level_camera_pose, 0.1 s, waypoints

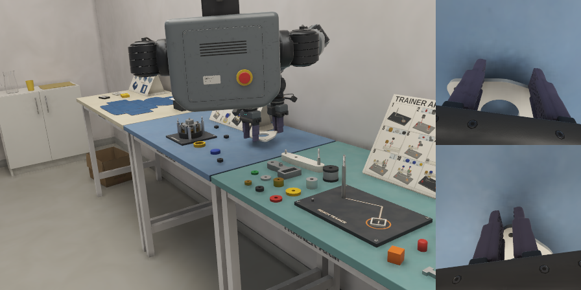R 241 555 1962, 1 100 1, 53 0 -85, 16. L 108 557 1878, -1 100 0, -54 0 84, 56. Base. Camera 601, -2 30 95, 100 7 0
R560639740501600501553500415016 L527639719499600500446500584056 B500500500

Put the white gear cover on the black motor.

R559624740500600500554500416016 L528624720500600500446500584056
